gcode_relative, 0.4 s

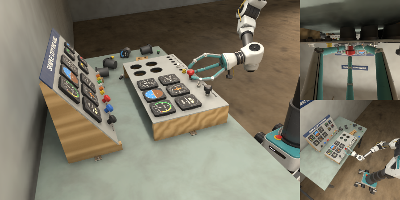R 616 -198 918, 93 -31 -18, 36 78 52, 37, tips 0 -25 199, 22 12 199, -22 13 199. Base. Camera 1181 608 1392, -34 -78 -53, -89 44 -8

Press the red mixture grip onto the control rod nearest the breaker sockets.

G91 G1 X-40.2 Y9.7 Z23.4 A-1.0 B13.3 C3.0 S25.2
M100 (thumb) 0.0 2.9 0.1
M100 (index) -3.5 -1.1 0.0
M100 (middle) 3.2 -1.9 -0.5
